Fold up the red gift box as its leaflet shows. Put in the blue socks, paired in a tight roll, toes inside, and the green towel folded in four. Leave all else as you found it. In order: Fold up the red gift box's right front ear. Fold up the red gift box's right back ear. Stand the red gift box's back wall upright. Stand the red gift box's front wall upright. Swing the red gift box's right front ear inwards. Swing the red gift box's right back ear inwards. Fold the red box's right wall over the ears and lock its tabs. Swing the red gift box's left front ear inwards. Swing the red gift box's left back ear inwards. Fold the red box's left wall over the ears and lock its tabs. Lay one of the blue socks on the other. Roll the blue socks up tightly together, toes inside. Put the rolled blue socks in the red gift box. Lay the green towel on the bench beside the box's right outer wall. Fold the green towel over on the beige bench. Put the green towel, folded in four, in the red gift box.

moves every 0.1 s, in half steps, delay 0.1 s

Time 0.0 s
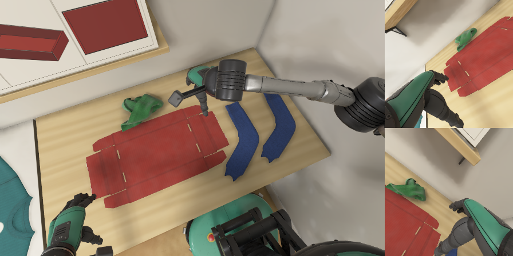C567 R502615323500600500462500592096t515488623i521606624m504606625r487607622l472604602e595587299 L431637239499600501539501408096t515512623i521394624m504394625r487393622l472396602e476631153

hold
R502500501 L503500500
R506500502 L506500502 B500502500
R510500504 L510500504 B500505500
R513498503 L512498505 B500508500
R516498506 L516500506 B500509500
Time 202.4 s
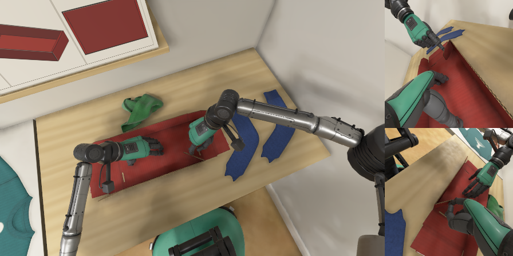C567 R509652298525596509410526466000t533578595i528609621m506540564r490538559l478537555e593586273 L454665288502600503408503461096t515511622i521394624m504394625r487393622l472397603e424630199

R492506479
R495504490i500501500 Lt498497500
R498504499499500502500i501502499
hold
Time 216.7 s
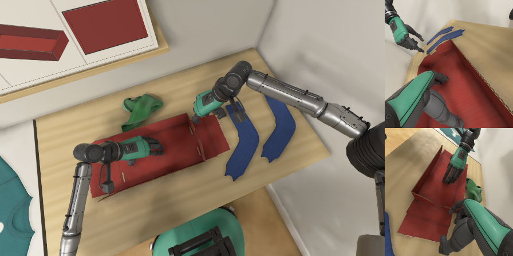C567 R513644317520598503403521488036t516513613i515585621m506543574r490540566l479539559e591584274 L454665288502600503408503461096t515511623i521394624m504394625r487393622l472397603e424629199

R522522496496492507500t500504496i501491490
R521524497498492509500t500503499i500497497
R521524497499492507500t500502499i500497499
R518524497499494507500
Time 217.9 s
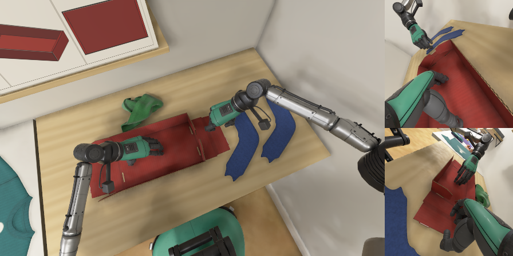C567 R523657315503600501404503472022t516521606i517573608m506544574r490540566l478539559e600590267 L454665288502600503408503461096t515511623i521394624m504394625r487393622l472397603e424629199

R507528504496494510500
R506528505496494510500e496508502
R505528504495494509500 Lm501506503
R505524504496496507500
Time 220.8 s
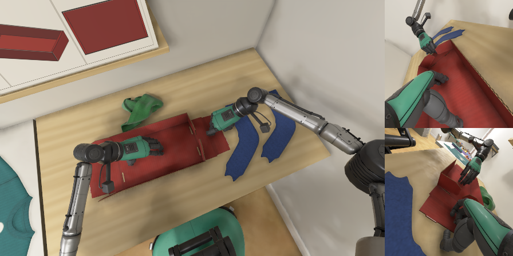C567 R523669315492600498406491466022t516521606i517572607m506544574r490540566l478539559e598596267 L454665288502600503408503461096t515511623i521394624m504394625r487393622l472397603e424630199

Ri499500500
R496504502
R492504501
R490504499
R490504499t500500501i499501501 Lm501505502
R492504501
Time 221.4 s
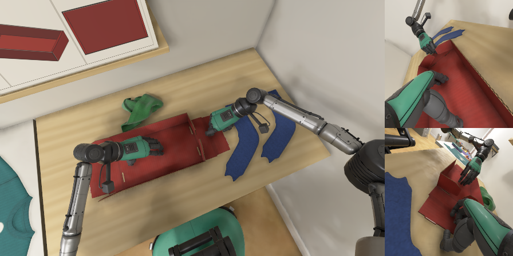C567 R522669315492600498406491466022t516521606i517572607m506544574r490540566l478539559e597596268 L454665288502600503408503461096t515511623i521394624m504394625r487393622l472397603e424630199

R492506501
R489506501
R487506499
R486506498t500501500
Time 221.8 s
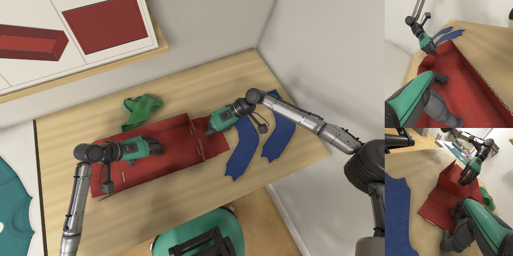C567 R522669315492600498406492467023t517520607i517572608m506544574r490540566l478539559e597596268 L454665288502600503408503461096t515511623i521394624m504394625r487393622l472397603e424630199

hold
R487504499t500503499
R487504499i500500499
R489502498t499505499
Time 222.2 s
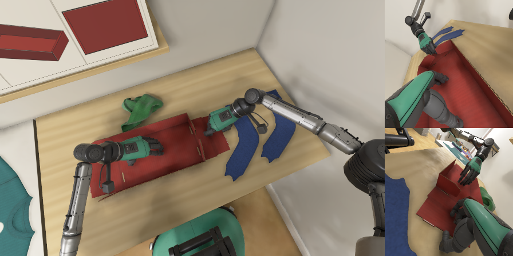C567 R521668314492600498406492467025t517518607i516573608m506544574r490540566l478539559e597596268 L454665288502600503408503461096t515511623i521394624m504394625r487393622l472397603e424630199

R489500498
R489498498t499507498
R487496499
R487492499499498502500t500508497
R487488499t500509496
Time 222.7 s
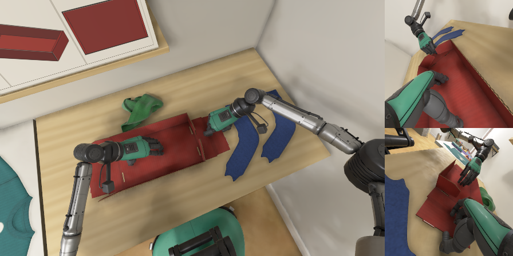C567 R521668314492600498406492467026t517518608i517573607m506544574r490540566l478539559e597596268 L454665288502600503408503461096t515511623i521394624m504394625r487393622l472397603e424630199

R487486499t500510496
R486484498t500510496 Lm501504503
R483482498t500510495
R483482498t500510495
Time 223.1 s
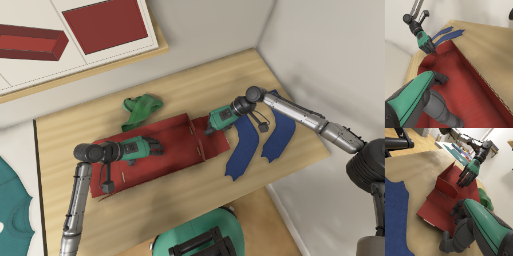C567 R521665314492600498406492466025t517519607i517573607m506544574r490540566l478539559e598595268 L454665288502600503408503461096t515511623i521394624m504394625r487393622l472397603e424630199

R481480497t500510495
R480480496
R480480496
R480482496t500506498
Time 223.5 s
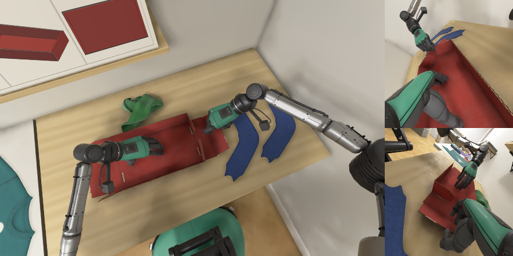C567 R520661314492600498406491466020t517523604i517573607m506544574r490540566l478539559e599594268 L454665288502600503408503461096t515511623i521394624m504394626r487393622l472397603e424630198

R480480498t500504500 Lm501504502
R486478501t500497503
R489476501t500494503e500484506
R489480501
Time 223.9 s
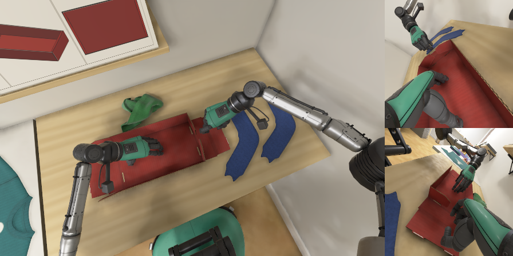C567 R517656313492600497407491466017t517526605i517573607m506544574r490540566l478539559e598593268 L454665288502600503408503461096t515510623i521394624m504393626r487393622l472397603e424630199

R490486502t500496501
Lm501505501
hold
hold
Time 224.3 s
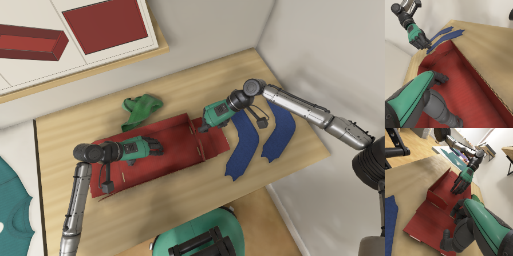C567 R515653312492600497407491466022t517521606i517573607m506544574r490540566l478539559e598591269 L454665288502600503408503461096t515510623i521394624m504393625r487393622l472397603e424630199

Lt498497500
hold
hold
Lm500505503
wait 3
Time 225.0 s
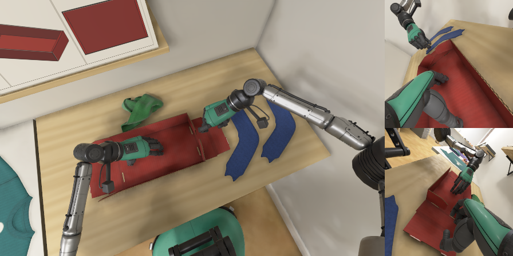C567 R516653312491600497407491466022t517521606i517573607m506544574r490540566l478539559e598591269 L454665288501600503408502461096t515510622i521394624m504393625r487393622l472397603e424630199

Lm501506503
hold
hold
hold
hold
hold
hold
Lm501506502
hold
hold
hold
hold
hold
hold
Lm501507503
hold
hold
Lm501507502
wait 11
R506506505
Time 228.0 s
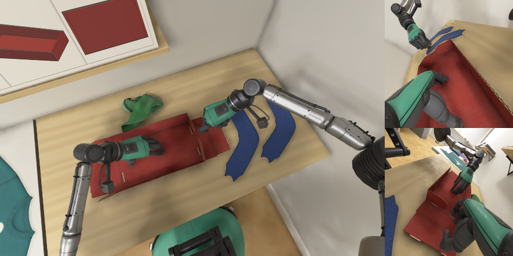C567 R516653312491600497407491466022t517521606i517573607m506544574r490540566l478539559e598591269 L454665288502600503408503461096t515511622i521394624m504393625r487393622l472397603e424630199

R513510509
R522514511
R525516514
R524520513
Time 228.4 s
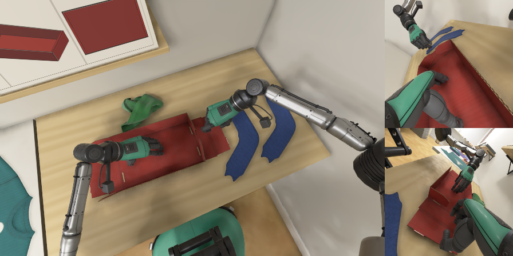C567 R519655313491600497407491466022t517521606i517573607m506544574r490540566l478539559e599591268 L454665288502600503408503461096t515511622i521394624m504393625r487393622l472397603e424630199

R521524510
R516526509
R512528508 Lm500508503
R509530508
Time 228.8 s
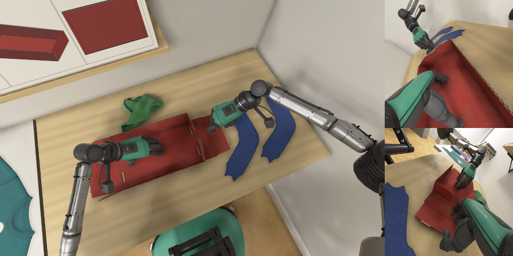C567 R523659315491600497406491466022t517521606i517573607m506544574r490540566l478539559e600592267 L454665288502600503408503461096t515511622i521394624m504393625r487393622l472397603e424630199

R506532505
R503534505
R500534503
R497528503
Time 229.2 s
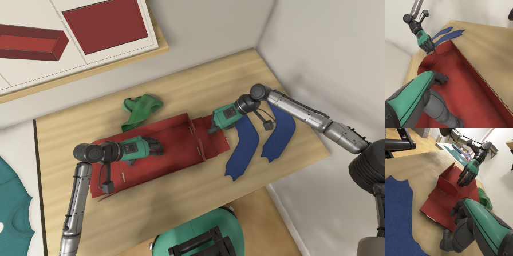C567 R524666315491600497407491466022t517521606i517573607m506544574r490540566l478539559e599595267 L454665288502600503408503461096t515511622i521394624m504393625r487393622l472397603e424630199

R495520503 Lm501508503
R493512502
R492506501i500500501
R490504499
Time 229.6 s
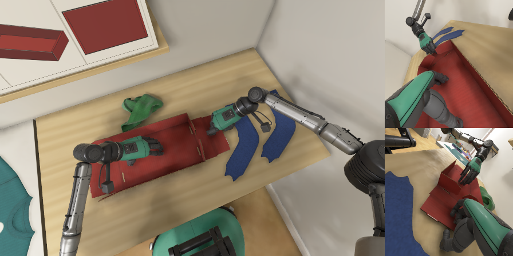C567 R524669315491600498406491466022t517521606i517572606m506544574r490540566l478539559e598597267 L454665288502600503408503461096t515511622i521394624m504393625r487393622l472397603e424630199

R489504498 Lm501508502
R489504498
R489504501
R489504501i500502502
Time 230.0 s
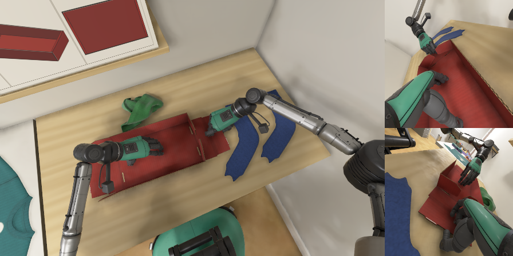C567 R522669314491600497406491466022t517521606i517571607m506544574r490540566l478539559e597597268 L454665288502600503408503461096t515511622i521394624m504394625r487393622l472397603e424630199

R489504501i499502502
R489502501t499501500
R489500501t499502500i499502501
R489498501
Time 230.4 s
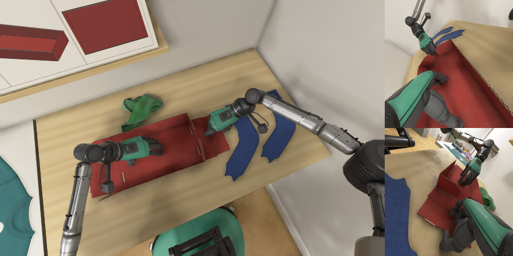C567 R521668314492600497406491466023t517520607i517572608m506544574r490540566l478539559e597597268 L454665288502600503408503461096t515511622i521394624m504394625r487393622l472397603e424630199

R489494501t499503499
R489490501i500500499 Lm501507503
R489488501t499505498i500499499
R487486499e499488504
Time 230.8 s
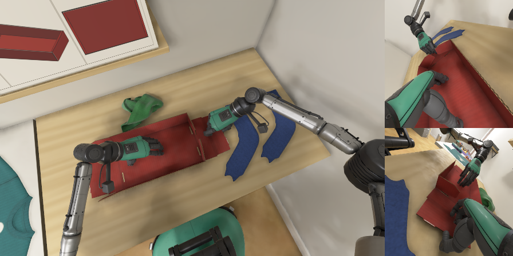C567 R521667314492600498406491466025t517518607i516573608m506544574r490540566l478539559e597596268 L454665288502600503408503461096t515511622i521394624m504394625r487393622l472397603e424630199

R487484499t499506498
R486482501 Lm501507502
R484484500t499507498
R484482500t499507498
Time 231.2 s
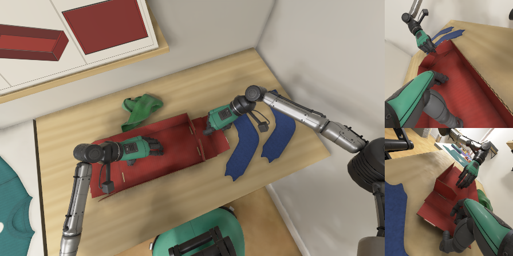C567 R520663314492600498406491466024t517519607i517573608m506544574r490540566l478539559e598594268 L454665288502600503408503461096t515511622i521394624m504394625r487393622l472397603e424630199

R484480500t499507498
R482478500t499507498
R480478498 Lm501506503
R480480498t499507499
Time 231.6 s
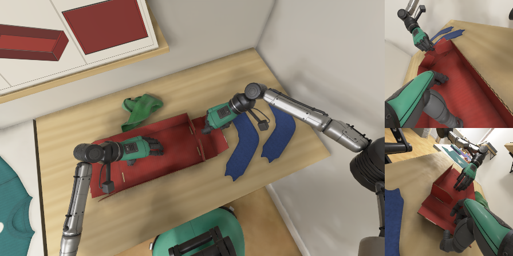C567 R518659313492600498406491466022t517521606i517573608m506544574r490540566l478539559e598593268 L454665288502600503408503461096t515511622i521394624m504394625r487393622l472397603e424630199

R480480498 Lt499497501
R479480500
R480484498t500506499
R484492500
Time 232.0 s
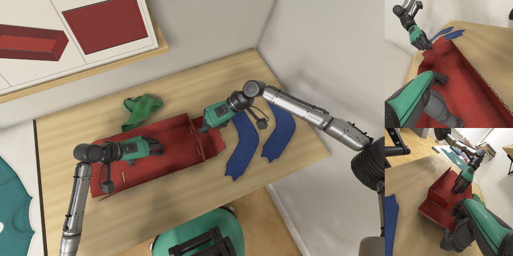C567 R515654312492600497406491466020t517523606i517573608m506544574r490540566l478539559e598592268 L454665288502600503408503461096t515511622i521394624m504394625r487393622l472397603e424630199

R490498502 Lm501506502
Rt500503500 Lt499497500
hold
Rt499502500
Rt499501500
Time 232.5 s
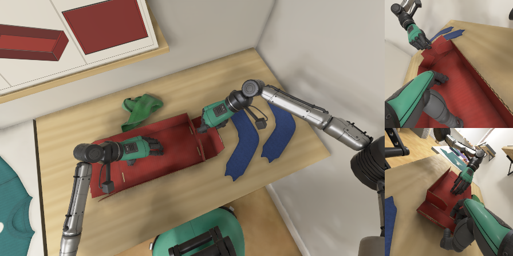C567 R514654312492600497406491466019t517524606i517573608m506544574r490540566l478539559e598591269 L454665288502600503408503461096t515511622i521394624m504394625r487393622l472397603e424630199

hold
hold
Rt499501500
hold
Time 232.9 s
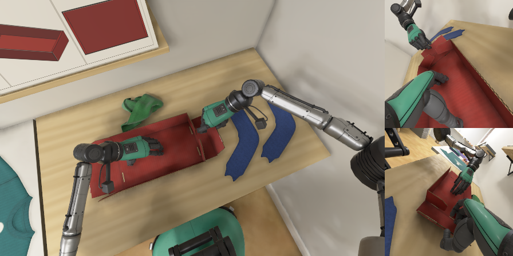C567 R514654312492600497406491466020t517523606i517573608m506544574r490540566l478539559e598591269 L454665288502600503408503461096t515511622i521394624m504393625r487393622l472397603e424630199

hold
R495496503
R490492502
R484486500t500501499
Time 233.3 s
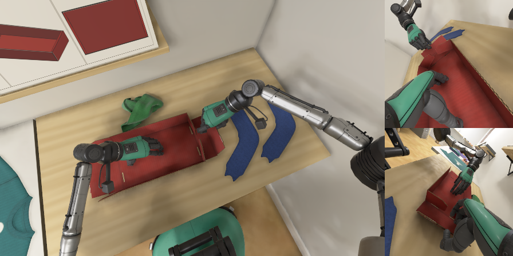C567 R514653312492600497406491466021t516522607i517573608m506544574r490540566l478539559e598591269 L454665288502600503408503461096t515511622i521394624m504393625r487393622l472397603e424630199

R479486497
R474486496
R471486496
R470488495
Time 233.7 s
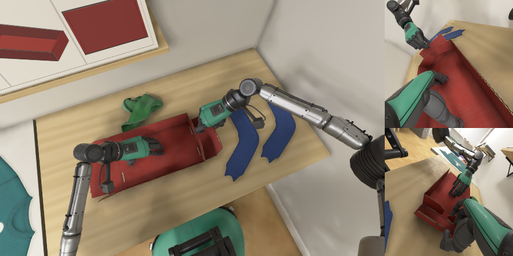C567 R511650310492600497407491466022t517522606i517573608m506544574r490540566l478539559e597591269 L454665288502600503408503461096t515511622i521394624m504393625r487393622l472397603e424630199

R470490495 Lt498497501
R471492493
R468492494t499501500e488492508
R468494494
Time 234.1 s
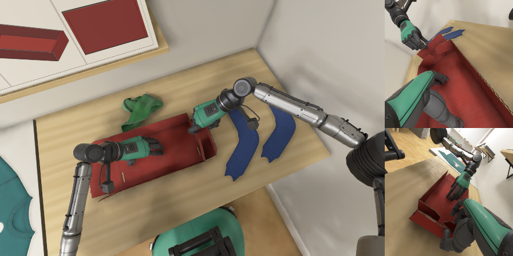C567 R506648309492600497407491466021t517522606i517573608m506544574r490540566l478539559e595591271 L454665288502600503408503461096t515511622i521394624m504394625r487393622l472397603e424630199

R468494494
R468498494
R468500494
R468502494
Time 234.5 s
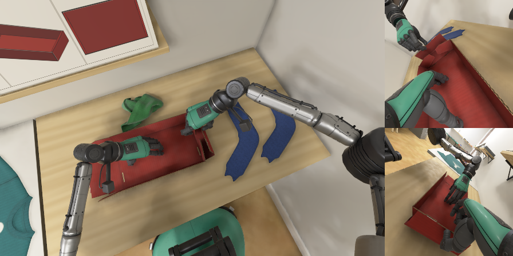C567 R500646306492600497407491466021t516522606i517573608m506544574r490540566l478539559e592590272 L454665288502600503408503461096t515511622i521394624m504394625r487393622l472397603e424629199

R468504494
R467506492
R468508494
R468510494t500500501 Lt498497500
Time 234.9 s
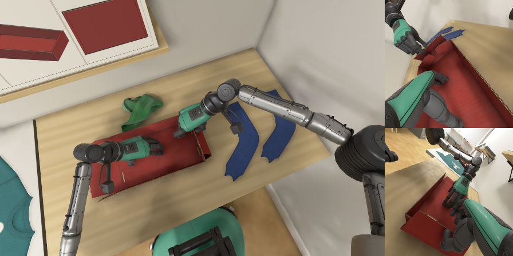C567 R494646304492600497407491466021t516522606i517573608m506544574r490540566l478539559e589590273 L454665288502600503408503461096t515511622i521394624m504394625r487393622l472397603e424629199

R473510495
R476512495 Lm501506503
R479512497
R480512498t501500501
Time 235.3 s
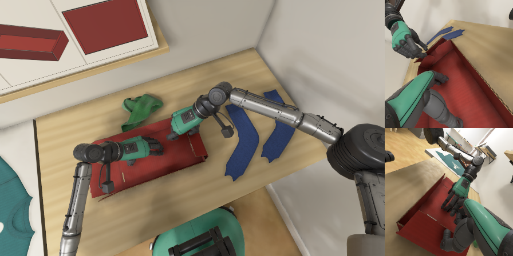C567 R489647302492600497407491465021t516522606i517573608m506544574r490540566l478539559e586591275 L454665288502600503408503461096t515511622i521394624m504393625r487393622l472397603e424629199

R483512498
R489510501
Rt501499501e497494503
hold
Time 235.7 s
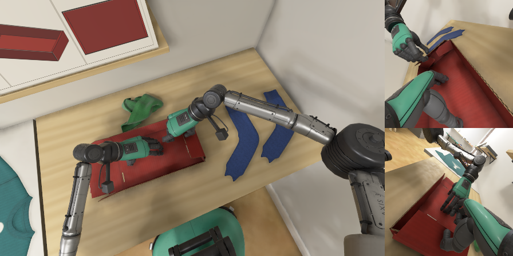C567 R486648301492600497407491465021t516522606i517573608m506544574r490540566l478539559e583592275 L454665288502600503408503461096t515511622i521394624m504393625r487393622l472397603e424629199

hold
hold
Lm501507502
Rt500498501
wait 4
Lm500507502
Rt501499500
hold
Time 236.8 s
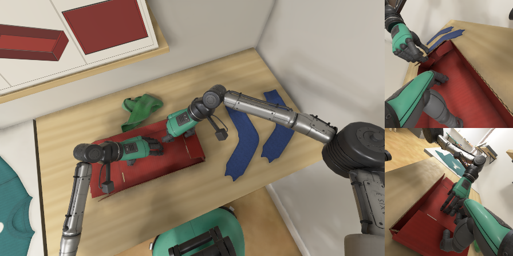C567 R486649301492600497407491465022t517521607i517573608m506544574r490540566l478539559e583591275 L454665288502600503408503461096t515511622i521394624m504393625r487393622l472397603e424630199

hold
Lt499497500
hold
hold
Lm501508503
hold
Rt500500501
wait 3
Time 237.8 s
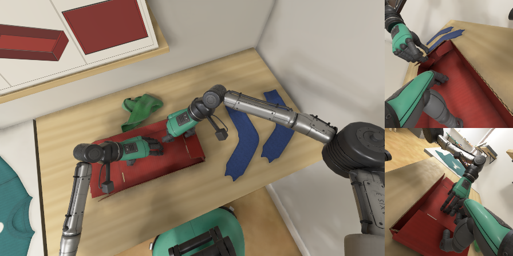C567 R486649301492600497407491465022t517521606i517573608m506544574r490540566l478539559e583591275 L454665288502600503408503461096t515511622i521394624m504393625r487393622l472397603e424630199

hold
hold
Lm501509503
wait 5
Rt500501500
Rt500501500
Rt500501500
R508498507t500499500
R521492513
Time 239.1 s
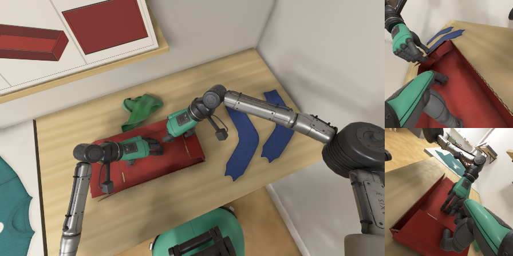C567 R486649301492600497407491466021t517522606i517573608m506544574r490540566l478539559e583591275 L454665288502600503408503461096t515511622i521394624m504393625r487393622l472397603e424630199

R534490516 Lm501510503
R540490519
R547494520
R550498522
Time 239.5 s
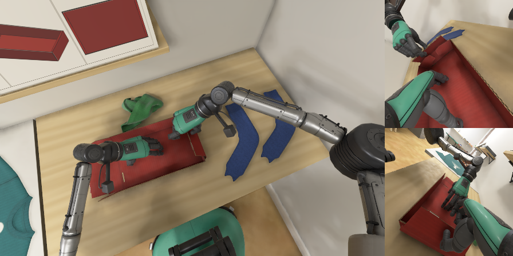C567 R492646303491600497407491466022t517521606i517573608m506544574r490540566l478539559e588590274 L454665288502600503408503461096t515511622i521394624m504393625r487393622l472397603e424630199

R552506522t500500501
R553510525 Lm501510502
R552518522
R548522521
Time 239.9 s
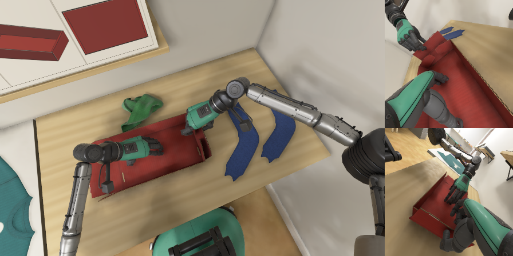C567 R503647307491600497407491466022t517521607i517573608m506544574r490540566l478539559e594590271 L454665288502600503408503461096t515511622i521394624m504393625r487393622l472397603e424630199

R540518519e518494492
R528506514499500502500t500500499
R525494511497500503500
R528490511496500505500
